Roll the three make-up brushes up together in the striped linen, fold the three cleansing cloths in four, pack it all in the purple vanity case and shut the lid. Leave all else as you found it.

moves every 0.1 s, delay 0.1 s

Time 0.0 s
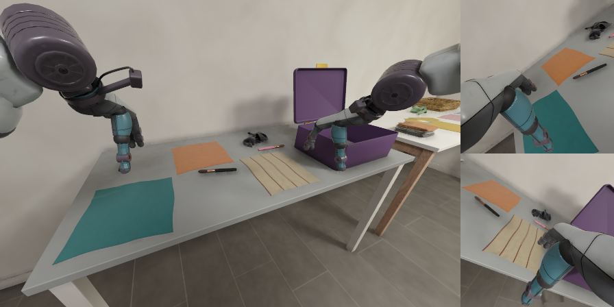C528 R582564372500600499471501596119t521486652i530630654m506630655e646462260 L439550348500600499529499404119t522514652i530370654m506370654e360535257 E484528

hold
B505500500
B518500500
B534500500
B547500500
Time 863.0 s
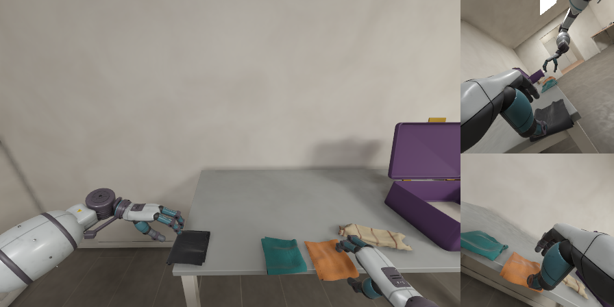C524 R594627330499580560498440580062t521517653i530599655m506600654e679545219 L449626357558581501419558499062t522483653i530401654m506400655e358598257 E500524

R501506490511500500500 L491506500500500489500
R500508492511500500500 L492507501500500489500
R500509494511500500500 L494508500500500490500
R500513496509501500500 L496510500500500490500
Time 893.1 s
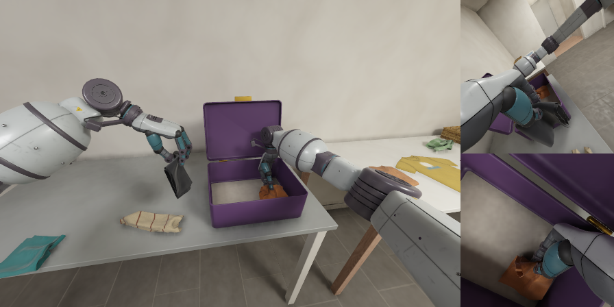C530 R550634404512563423490578562000t514545654i529560654m505565656e598574329 L463571363521598503403521485000t521452652i530433654m505434653e365565277 E492530

hold
hold
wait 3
R500499500t509528490i499486494m502490494
R500498499t508520494i500493497m502493496
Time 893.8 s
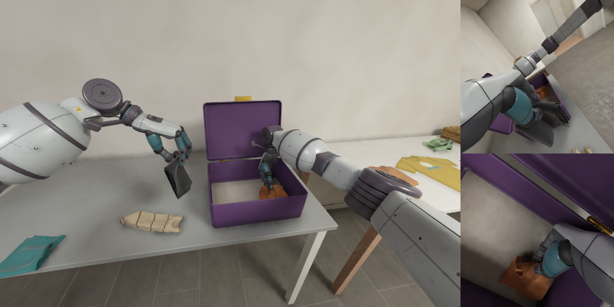C530 R551634404512563423491577562000t514545654i529560654m505565656e598574329 L463571363521598503403521485000t521452652i530433654m505434653e365565277 E492530

R501497498t507506499i501505500m501501498
R501497497t507505500i501507502m500500499
R500497497t507501500i500510501m500503499
R500497497t505502499i500504499m500501499
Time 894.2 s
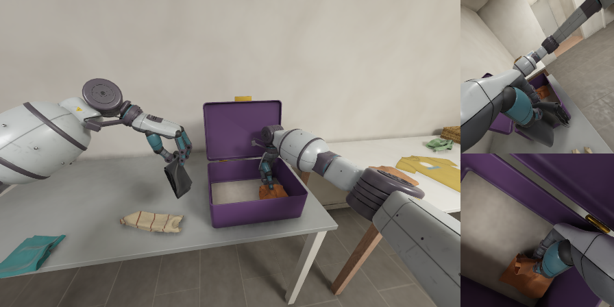C530 R551633404512563424491577563000t518547654i530566655m506567655e599574328 L463571363521598503403521485000t521452652i530433654m505434653e365565277 E492530

R501497498t504498499i500505498m500505499
R501497498t501499500i500500499m500501500
Rt499496500i500502500m500503500
Rt498493500i500504500m500505500
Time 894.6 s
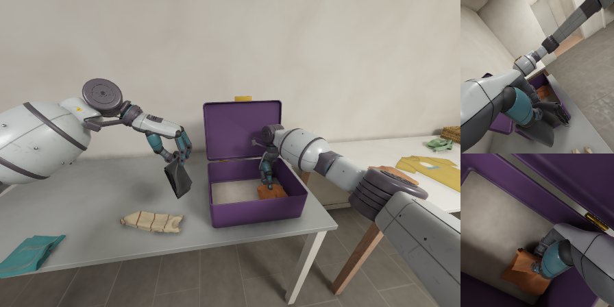C530 R551632403512563423491577563004t523547653i530572654m506570654e601573328 L463571363521598503403521485000t521452652i530433654m505434653e365565277 E492530

Rt498491500i500508500m500509500
Rt499489500i500510500m500511500
Rt500491500i500509500m500509500
Rt500494500
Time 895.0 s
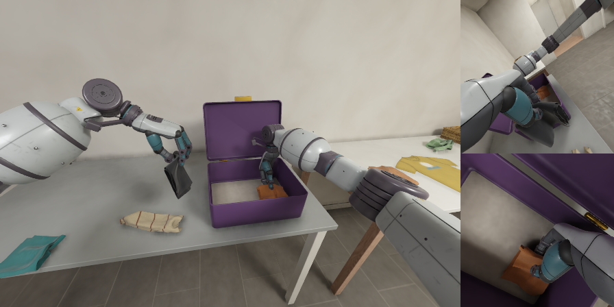C530 R551632403512563423491578562021t521538653i530579654m506579654e601573328 L463571363521598503403521485000t521452652i530433654m505434653e365565277 E492530

hold
hold
R500499501502500501500t500498500i500501500m500501500
R500498502505500501500
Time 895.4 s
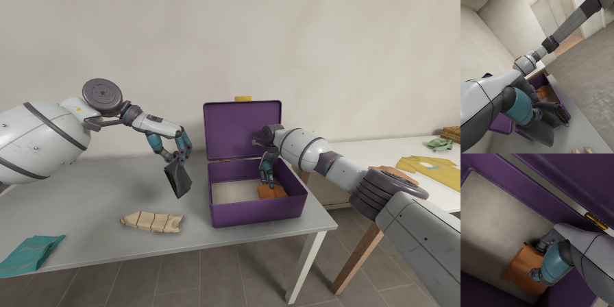C530 R551632403512563424490577563032t521532653i530584654m506584654e601573328 L463571363521598503403521485000t521452652i530433654m505434653e365565277 E492530

R500497502509500501500t500499500
R499496502512500502500t500499500i500501500m500502500
R500495502513500502500t500499500
R500495503512500502500
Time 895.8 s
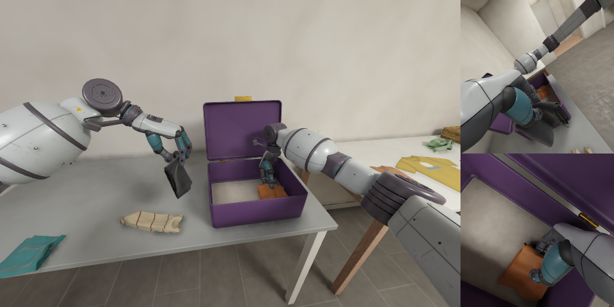C530 R551631404511574433489568573034t521531653i530586654m506586654e607574325 L463571363521598503403521485000t521452652i530433654m505434653e365565277 E492530

R500495504512500502500
R500495505512500502500e520499489
R499494505512500502500e519498490
R499494505512500502500t500497500i500502500m500502500e518500489
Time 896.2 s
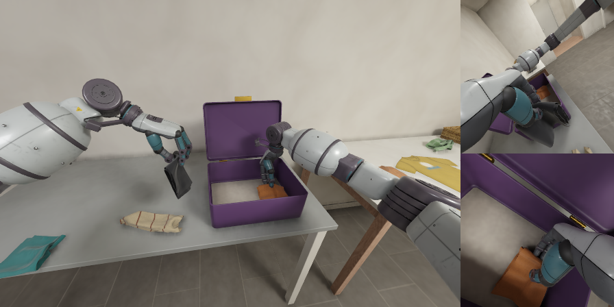C530 R550629406509585447487553584036t521530653i530586654m506587654e616575321 L463571363521598503403521485000t521452652i530433654m505434653e365565277 E492530

R499494503513500503500e518502489
R500492502513500503500t500498500
R501489501512500502500
R501485500512500502500
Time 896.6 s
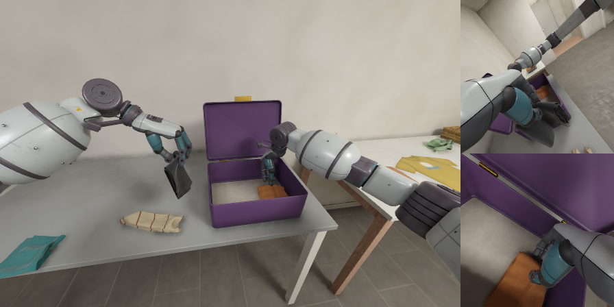C530 R550627408506593464485536592040t521528653i530588654m506588654e623575316 L463571363521598503403521485000t521452652i530433654m505434653e365565277 E492530

R501482499511501502500
R501483498510500502500
R501485499507500501500
R501489499505500501500
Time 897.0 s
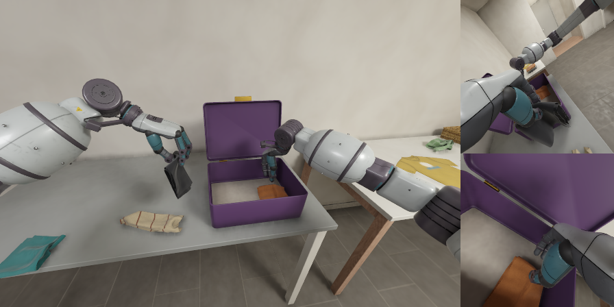C530 R550620409503598479484521596040t521528653i530588654m506588654e631574312 L463571363521598503403521485000t521452652i530433654m505434653e365565277 E492530

R501494500
R501499500501500500500
R499500500
hold
